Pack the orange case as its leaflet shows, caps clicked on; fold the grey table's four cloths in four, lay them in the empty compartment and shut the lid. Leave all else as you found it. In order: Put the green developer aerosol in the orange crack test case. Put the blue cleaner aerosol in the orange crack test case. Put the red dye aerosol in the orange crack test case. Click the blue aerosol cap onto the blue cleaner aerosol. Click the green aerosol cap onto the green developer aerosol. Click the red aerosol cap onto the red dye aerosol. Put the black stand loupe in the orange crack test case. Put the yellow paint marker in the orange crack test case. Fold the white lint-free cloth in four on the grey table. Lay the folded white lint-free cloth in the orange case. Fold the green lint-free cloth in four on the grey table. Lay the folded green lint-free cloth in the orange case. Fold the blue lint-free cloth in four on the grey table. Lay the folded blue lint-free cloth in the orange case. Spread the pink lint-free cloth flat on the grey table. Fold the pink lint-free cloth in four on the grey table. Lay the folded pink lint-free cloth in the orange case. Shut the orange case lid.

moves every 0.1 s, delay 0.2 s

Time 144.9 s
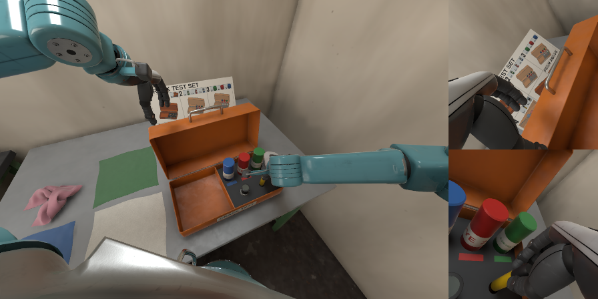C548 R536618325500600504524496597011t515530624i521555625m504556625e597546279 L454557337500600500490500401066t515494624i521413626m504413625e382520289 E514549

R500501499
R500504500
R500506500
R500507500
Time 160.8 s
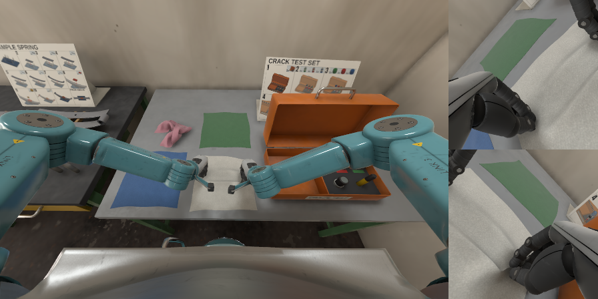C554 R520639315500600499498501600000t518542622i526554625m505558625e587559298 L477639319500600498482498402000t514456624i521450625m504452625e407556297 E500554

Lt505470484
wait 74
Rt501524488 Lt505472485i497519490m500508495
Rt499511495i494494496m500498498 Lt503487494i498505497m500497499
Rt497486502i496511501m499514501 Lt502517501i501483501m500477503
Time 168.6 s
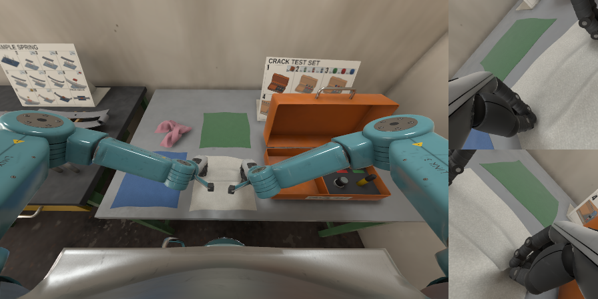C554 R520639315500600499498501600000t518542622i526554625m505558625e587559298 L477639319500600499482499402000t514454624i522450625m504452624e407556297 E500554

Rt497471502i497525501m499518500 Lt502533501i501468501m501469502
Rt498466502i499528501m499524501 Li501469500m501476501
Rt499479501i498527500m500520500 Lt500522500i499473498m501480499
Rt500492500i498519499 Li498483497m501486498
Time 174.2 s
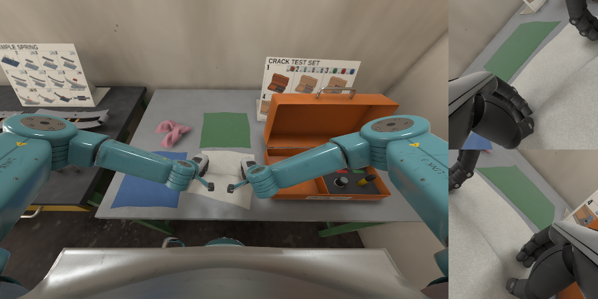C554 R520639318500600504498496600030t515527623i521572625m504572625e586559298 L477640322500600504482504402003t517457619i521442622m504436623e407558296 E500554

R501503499501500500500t500498501 L500501500501500499500t499512503i500492502m500498501
Rt500506499i500496499m500498499 L500501500t499508502i500496501m500500501
Rt501515496i499489498m500495498 L500502499500500500500t499506502i500499501m500501501
Rt502518495i499488497m500494498 Lt499502502
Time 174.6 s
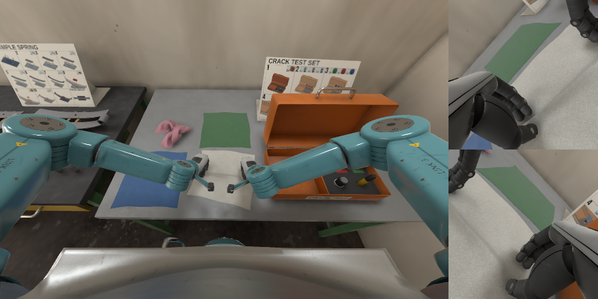C554 R520639318499600505498495600029t515526624i521570625m504570626e586559298 L477639322501600505482505402016t516466623i521435625m504434624e407558296 E500554

Rt502521493i499486496m500492498e497499502 Lt500503501i500499500m500499500
R500501500501500500500t502520492i500486495m500491497 Lt501495499i500505498m500502499
Rm500492498 L499503499501500500500t502485495i500511496m500506498
Rt502515493i500487496m500494499e497496502 Lt502483494i499513496m500507498
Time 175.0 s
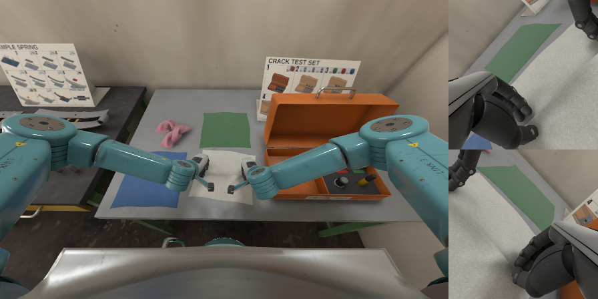C554 R520639318500600505498495600001t517544619i520558622m504562623e586559298 L477639322501600505482505402017t515467624i521435625m504435625e407558296 E500554

Rt501516492i499486495m500495499 Lt502480492i499513496m500507498
Rt501517492i499484494m501494498 Lt502481491i499513495m500506498
R500500499t501518491m501494498e497498502 Lt503480491m500505498
R500501499501500500500t502519491i500483494e496497502 Lt503479490i500514495m500504499
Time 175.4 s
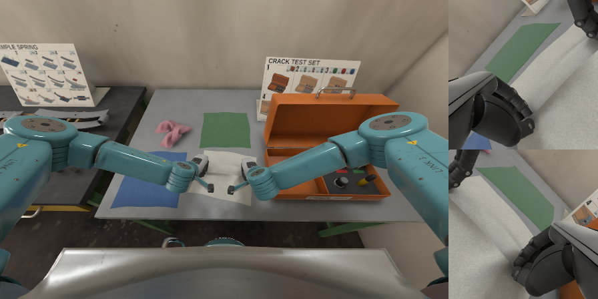C554 R520640318500600506498494600000t517544620i520558623m504557623e585558299 L477640322501600506482506402000t516457621i520443623m504443623e407558296 E500554

R500501500m500494498 Li500516494m500504499
Rt502520491 Lt503479489m500504499
Rt501521490i499482493m500493498 Lt502478489i499517493m500504499
Lt502477489i498517493
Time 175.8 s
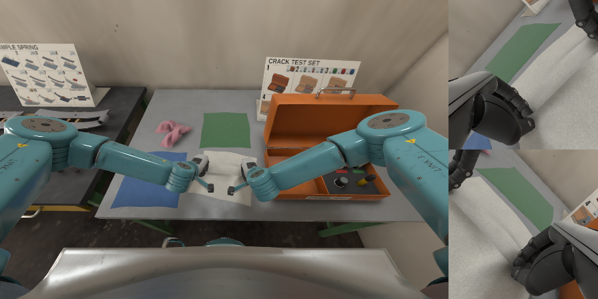C554 R520640318499600507498493600000t518544621i521558624m505556623e584558299 L477640322501600506482506402000t517456622i522443624m504446622e407558296 E500554

Rt501522489 Lm500504499
Rt501523489i497482492m500493497 Lt502477488i497518493
Ri496482492 Lm501505498
Rm500493497 Li500519492
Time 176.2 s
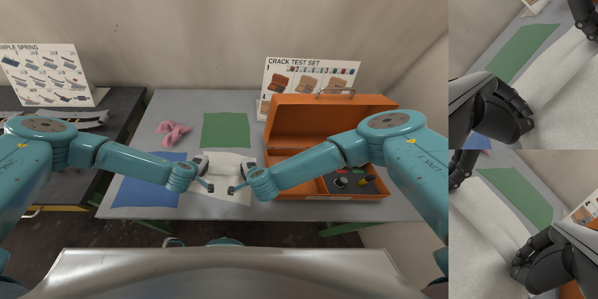C554 R520640318499600507498493600000t518543622i524557625m505555624e584557299 L477640322501600506482506402000t515456622i520443624m504447623e407558296 E500554

Rt502523488i497481492 Lt504476488
hold
Lt503476488i493515493m500507497
Rt503523488m500493497
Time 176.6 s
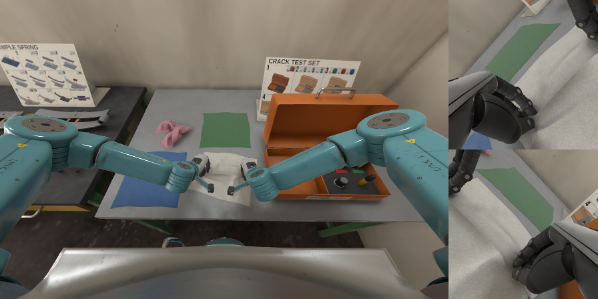C554 R520640318499600507498493600000t516545621i524555624m504553623e584557299 L477640322501600506482506402000t516455622i528447624m505446623e407558296 E500554

hold
Rm501493497 Li497518492
Rt503523488 Lt505477488
hold
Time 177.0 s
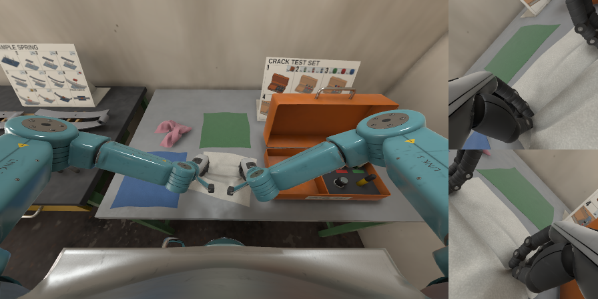C554 R519640318499600507497493600000t516546621i527552624m503553623e584558299 L478640322502600506481506402000t514454622i521445624m504446623e407558296 E500554

hold
R502501500499500499500
R501501499497500499500t502520490i493488494m500494497
R500501498495500500500t500507497i494494498m500499500
R501501498494500500500t499491502i496504501m499507502
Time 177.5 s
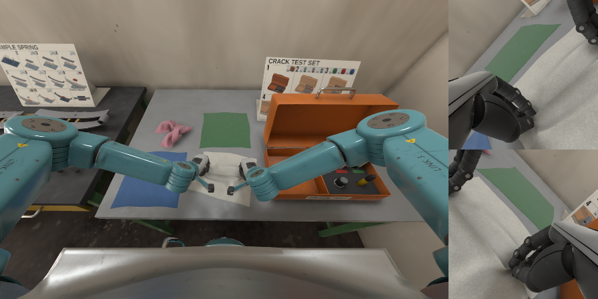C554 R520640318500600506497494600000t517546622i527552624m505553623e584557300 L477639322502600506482506402000t516454622i525446624m504446624e407558296 E500554

R503502498493500499500t500489503i498505501m500506502
R502502498494500499500t500483503i498510501m500511502
R502502498496501499500t500492502i498507501m500505501
R502503498t500492501i498512501m500510501
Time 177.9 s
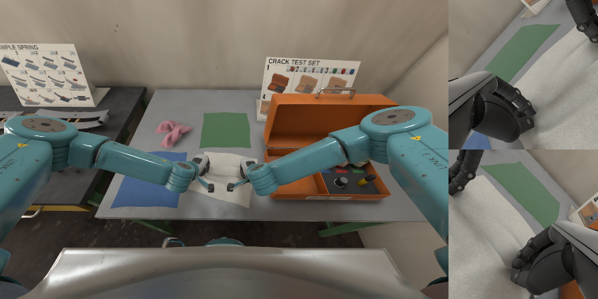C554 R519639317499600497497503600004t515538624i522557625m504558625e584556300 L477639322502600506482506402000t516454622i525446624m504446624e407558296 E500554

R502503498t500496500i498511501m500509501
R502503498502500500500i498510500
R503503499505500500500i499507500m500506500
R503503499506500499500
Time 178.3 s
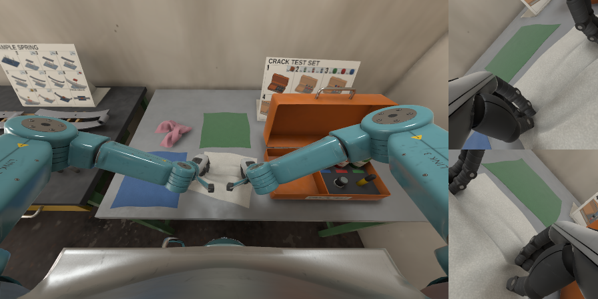C554 R519639316500600496498504600023t515528625i520566625m504567625e584555300 L477639322502600506482506402000t516454622i525446624m504446624e407558296 E500554

R501503499506500499500i501501501m499502501 Lm500508496
Rt500508499i501498500m500498500
Rt501518495i501490498m500493498 Lt503476488
Rt503527490i500484495m500490496
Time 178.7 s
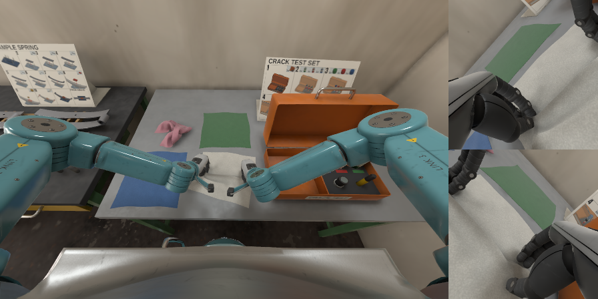C554 R520639316500600504497496600028t515528624i520571625m504571626e584557300 L477640322501600506482506402000t515454622i525446624m504446624e407558296 E500554

Ri500486496m500492497
Rt501507498i500495499m500497500
R500500500t500499501i500499500m500500501
Rt500496502i500501501
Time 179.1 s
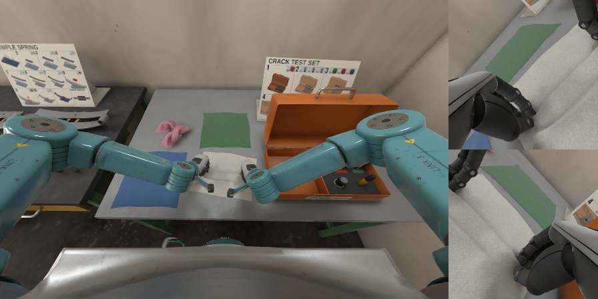C554 R520640316500600504497496600000t516547619i521561623m504562623e584558299 L477639322501600506482506402000t515454622i525446625m503446623e407558296 E500554

Rt499495502i500502501m500500501
Rt499494502i500503501m500501501
Rt499495502i500504501
Rt499495502
Rm500501501
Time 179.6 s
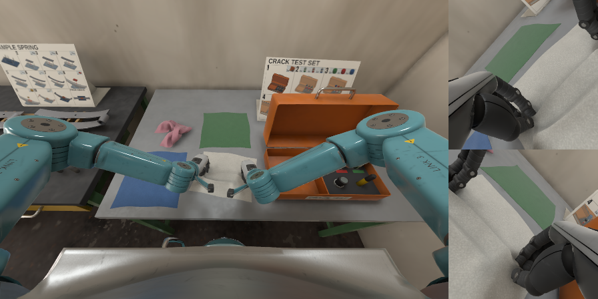C554 R520640316500600504497496600006t516542622i520563624m504563624e584558300 L477640322501600506482506402000t515454622i525446625m503446623e407558296 E500554

Rt500495502i501502501m500501501
hold
R500502502
R500502508t500494501
R499502512t500493501i500497500m500498500
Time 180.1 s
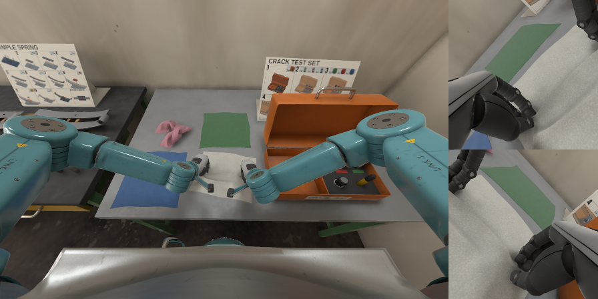C554 R520639316500600504497496600010t516540623i521566625m504564625e584558300 L477640322501600506482506402000t515454622i525446625m503446623e407558296 E500554

R499503508501500500500t500494501i500495500
R500503502t500498501i500497500m500496500
R501503498t500498501i499500500m500499500
R501503497t501506499i499496499m500498499
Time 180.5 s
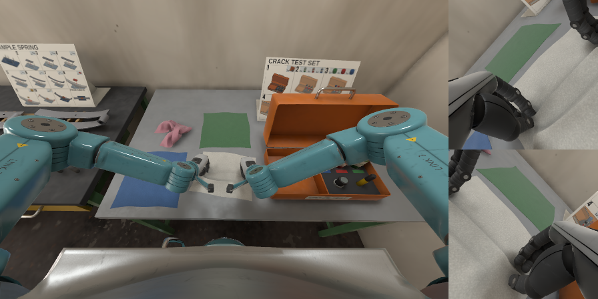C554 R519639319500600505497495600014t515533624i521563625m504562625e583557300 L477640322501600506482506402000t515454622i525446625m503446623e407558296 E500554

R500503497501500500500t502516495i499489497m500495498
R500503496t502516494i500488496m500494498
R500502495t503522490i500485494m500492497e497500501
R501501494t503522489i499485493m501492496e496497503
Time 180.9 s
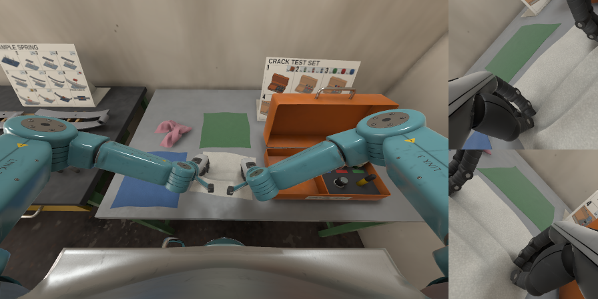C554 R519640318500600506497494600000t516542622i520557624m504559624e584557300 L477639322501600506482506402000t515454622i525446625m503446623e407558296 E500554

R500501496
R500501498i499484493m501491496
Rt503522489m500491497
hold
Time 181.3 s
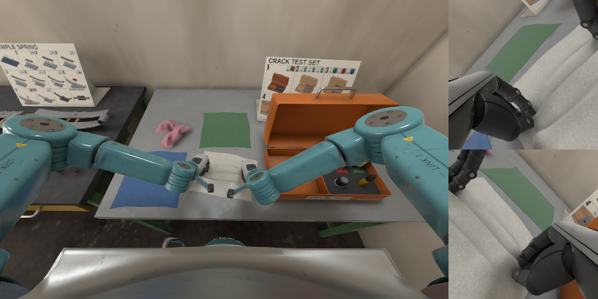C554 R519639316500600506497494600000t516543621i519558624m505558624e583556300 L477639322501600506482506402000t515454622i525446625m503446623e407558296 E500554

Ri500483493
Rt503523489i499482493m500491496
hold
hold
Rt503524488i501482492m501490496
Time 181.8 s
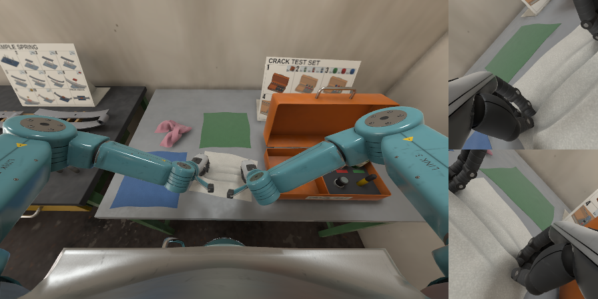C554 R520639316500600506497494600000t516543622i520557624m504557624e583556300 L477639322501600506482506402000t515454622i525446625m503446623e407558296 E500554

hold
hold
Rt502525488i497482492
hold
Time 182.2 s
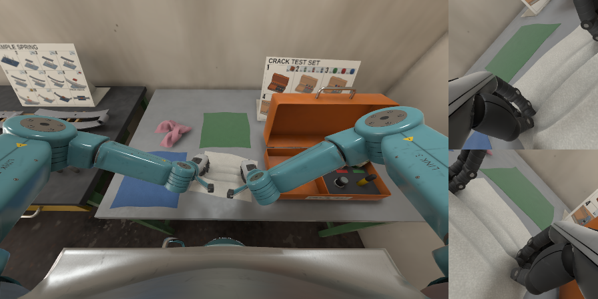C554 R520639316500600506497494600000t517542622i523557625m505557625e583556300 L477639322501600506482506402000t515454622i525446625m503446623e407558296 E500554

R500499500 L499499500
R500495500499501500500i501481492 L499494500500501500500e500493502
R500489500499502500500 L500488499
R500483500499502500500 L501483498499502501500t504476487
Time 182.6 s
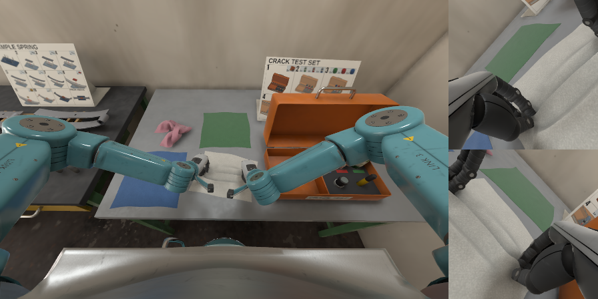C554 R520639315500600506497494600000t515543622i517558624m505557625e583556300 L477639321501600505482506402000t515454622i525446625m503446623e407558296 E500554

R501481499499502500500 L500480496498502501500
R501480498498502500500 L500479495498502501500
R500479498497500500500m500490495 L500479494497500500500
R500479497496498500500 L500479493495498500500e498483503
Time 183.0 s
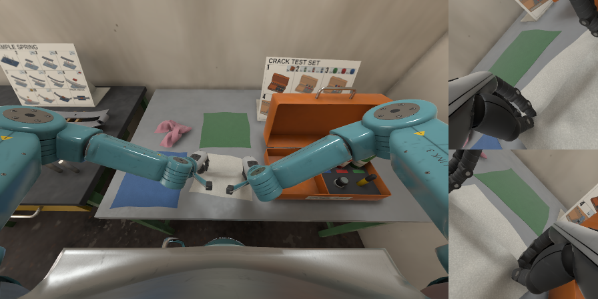C554 R520632315500600504500496600000t515543622i517557625m505557625e584553301 L477631320501600504479504402000t515454622i525446625m503446624e405553297 E500554

R500479496495497500500 L500479492494497501500
R500479495494498500500 L500479491495497501500
R500479494494498500500 L500480490495498500500
R500479494495497500500 L499480490495498500500
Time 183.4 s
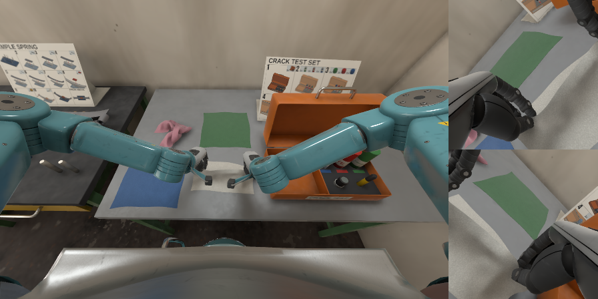C554 R520623313500600498498502600000t515543622i517557625m505557625e586546301 L477622317500600497481497402000t515453622i525446625m503446624e404546298 E500554

R500480494495497500500 L500480491494497501500
R500480494494498500500 L500480491494497501500e501483502
R500481495494498500500 L501481491495498501500
R500482495495497501500 L500482492496498500500
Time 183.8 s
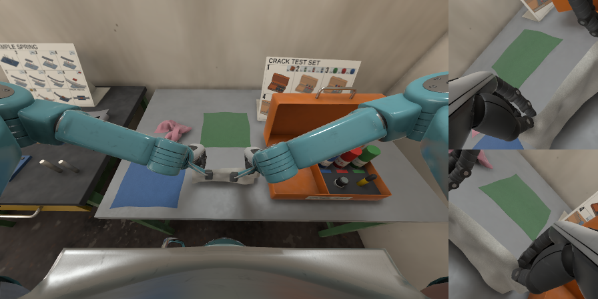C554 R520614310500600490494510599000t515543622i517557625m505556625e589539301 L477614312500599490485490402000t515453622i525446625m503446624e403541298 E500554

R500484496496498501500 L500485493496498500500
R500488496497499500500 L500489494497498500500
R500493498498499500500 L500493497498499501500
R500498499
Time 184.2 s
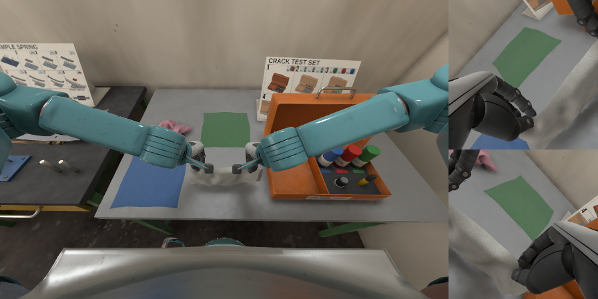C554 R520607308499599484491516598000t515543622i517557625m505556625e592533300 L477607309500599484488484402000t515453622i525446625m503446624e403536298 E500554

hold
hold
hold
hold
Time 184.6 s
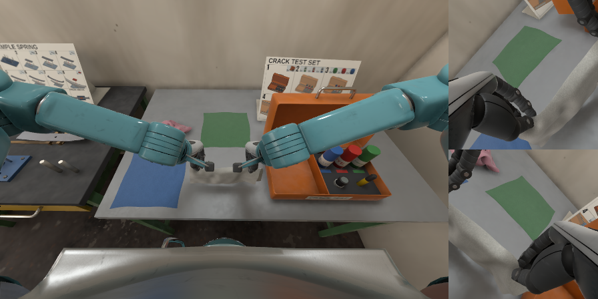C554 R520606308500598483490517598000t515543622i517557625m505556625e592532299 L477606308499598483489483402000t515453622i525446625m503446624e403535298 E500554

hold
hold
hold
hold
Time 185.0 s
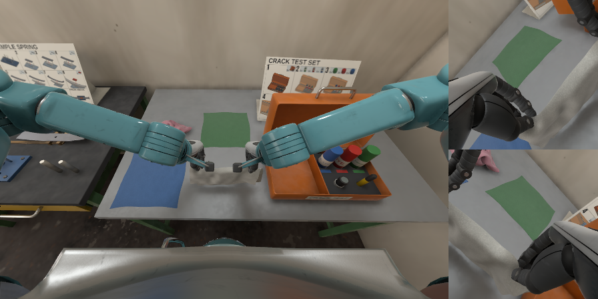C554 R520606308500598483491517598000t515543622i517557625m505556625e592532299 L477606308499598483489483402000t515453622i525446625m503446624e403535298 E500554

hold
hold
hold
hold
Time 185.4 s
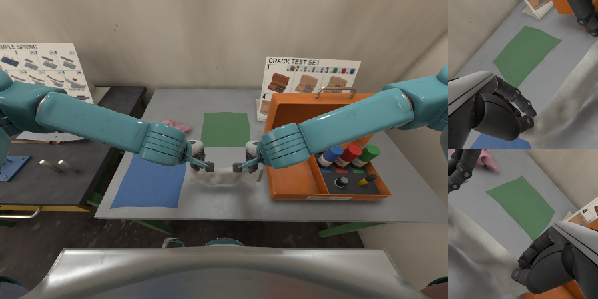C554 R520606308500598483491517598000t515543622i517557625m505556625e592532299 L477606308499598483489483402000t515453622i525446625m503446624e403535298 E500554

hold
hold
hold
hold
hold
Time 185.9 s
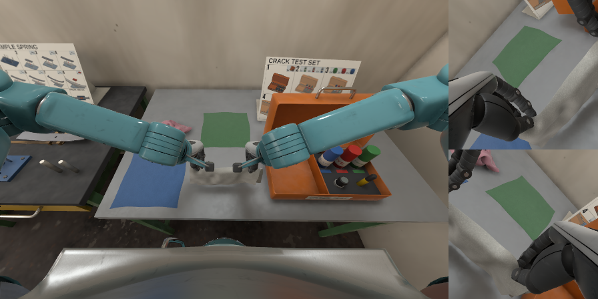C554 R520606308500598483491517598000t515543622i517557625m505556625e592532299 L477606308499598483489483402000t515453622i525446625m503446624e403535298 E500554

hold
hold
hold
hold
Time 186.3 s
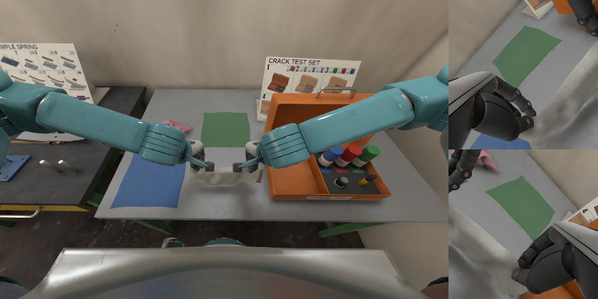C554 R520606308500598483491517598000t515543622i517557625m505556625e592532299 L477606308499598483489483402000t515453622i525446625m503446624e403535298 E500554

R500503501 L500503500499500500500
R500507502499500500500 L500507501
R500511504498500500500 L500512504498500500500
R500514506497500500500 L500514507497500500500
R500515509496500500500 L500514509496500499500
R500514512496500500500 L500514512496500500500
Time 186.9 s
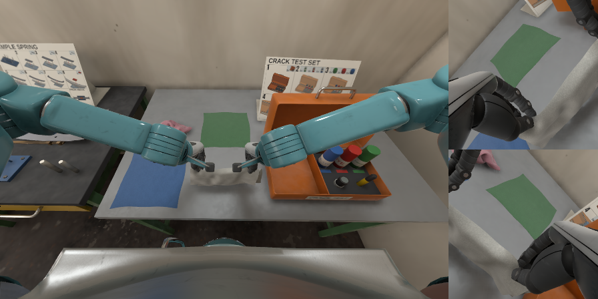C554 R520608308500598481491519598000t515543622i517557625m505556625e592534300 L477608309499598481489481402000t515453622i525446625m503446624e403536298 E500554

R500513514496500500500 L500513514496500500500
R501512515496500500500 L500512514496500500500
R501512515496500500500 L500512515496500500500e505502502
R500512514496500500500 L500512515497500500500
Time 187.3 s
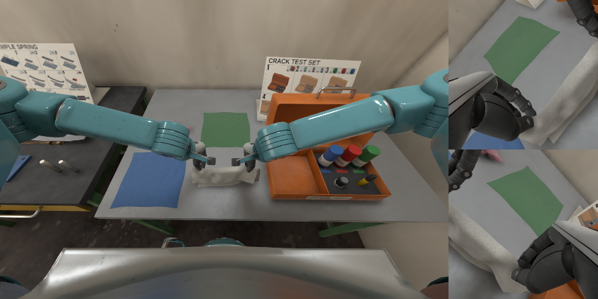C554 R520614313500597475491525596000t515543622i517557625m505556625e592537300 L477614313500597475489475404000t515453622i525446625m503446624e404539298 E500554

R500512514497500500500 L500512515497500500500
R500512515498500500500 L500512515497500500500
R501512515498500500500 L500512515498500500500
R501512515497500501500 L500512515498500499500
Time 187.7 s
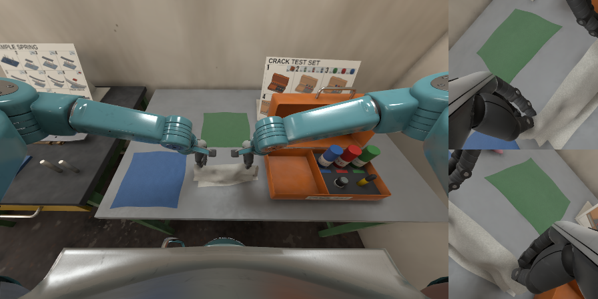C554 R520619319500595470491530595000t515543622i517557625m505556625e590539300 L477620319499595470489470405000t515453622i525446625m503446624e406541299 E500554

R500512515497500501500 L500512515497500500500
R500512515498500500500 L500512515497500500500
R500512515498500500500 L501512515498500500500
R501512515497500500500 L500512515498500500500
